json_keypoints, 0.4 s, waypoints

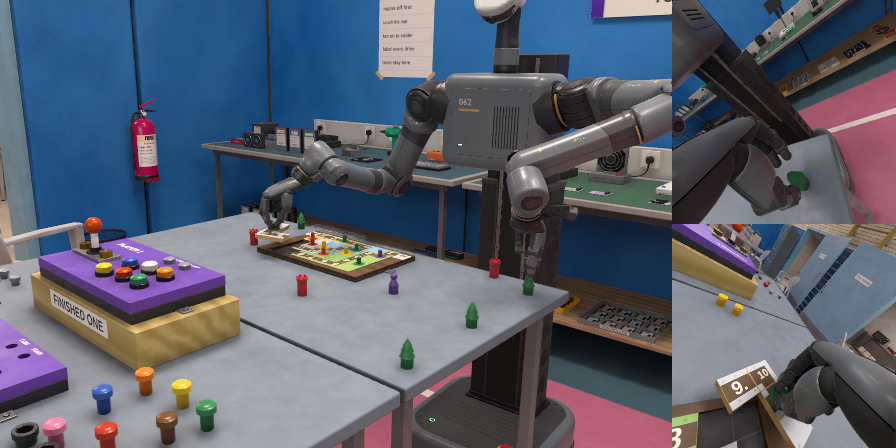R 445 -463 83, 9 -8 -99, 69 -71 12, 0, tips 16 41 123, 24 58 125, 6 53 123, -14 42 56. L 309 216 68, -1 -1 -100, 94 34 -1, 34, tips 17 -21 123, 26 -72 125, 6 -72 125, -13 -40 66. Base. Camera 1618 741 511, -74 -62 -25, -64 77 0
{"right": {"points": [434.0, -453.6, 201.8, 438.1, -456.2, 81.5, 451.9, -470.5, 83.9], "thumb": [16.4, 41.0, 122.8], "index": [24.4, 57.7, 125.0], "middle": [5.6, 53.5, 122.9], "ring": [-13.5, 42.4, 56.1]}, "left": {"points": [309.7, 216.7, 187.6, 334.5, 225.3, 67.4, 283.3, 206.6, 67.8], "thumb": [16.7, -21.0, 123.4], "index": [25.8, -71.9, 124.9], "middle": [5.6, -72.1, 124.6], "ring": [-13.1, -40.0, 66.3]}, "base": [0.0, 0.0, 0.000]}

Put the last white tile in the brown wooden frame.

{"right": {"points": [406.1, -429.0, 197.5, 409.4, -435.1, 77.3, 418.2, -452.8, 80.1], "thumb": [19.9, 64.4, 112.4], "index": [23.4, 40.6, 118.0], "middle": [5.6, 45.3, 118.7], "ring": [-13.4, 42.5, 56.0]}, "left": {"points": [310.0, 217.4, 187.7, 334.9, 226.1, 67.5, 283.5, 207.2, 68.0], "thumb": [16.3, -20.7, 123.4], "index": [25.9, -71.8, 124.9], "ring": [-13.3, -40.2, 65.6]}}
